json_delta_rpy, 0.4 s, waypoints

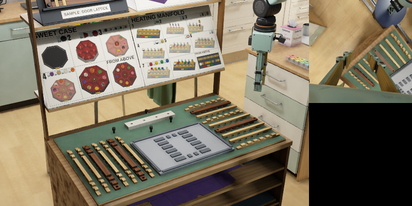R 692 48 155, -1 -1 -100, -62 78 0, 62. Base. Camera -620 1306 950, 78 -43 -45, -49 -87 0

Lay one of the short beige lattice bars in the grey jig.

{"arm": {"position": {"x": 14.1, "y": 73.2, "z": -23.0}, "rotation": {"roll": 0.7, "pitch": -0.6, "yaw": 25.7}, "grip": 0.13}}
